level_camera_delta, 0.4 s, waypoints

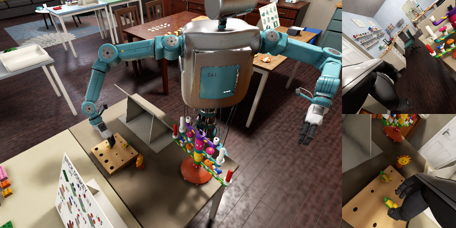R -372 797 675, -12 98 13, 68 18 -71, 38, tips 15 20 125, 21 74 125, 4 73 125. L 512 597 502, -14 96 -23, 49 27 83, 59, tips 15 -10 124, 22 -84 125, 4 -84 125. Base. Camera 1628, -2 67 74, 100 3 0

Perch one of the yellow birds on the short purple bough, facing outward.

R498527499500500500484t500509500i500493500m500492500 L500500500500500500501t500499500i500501500m500500500 B500500500
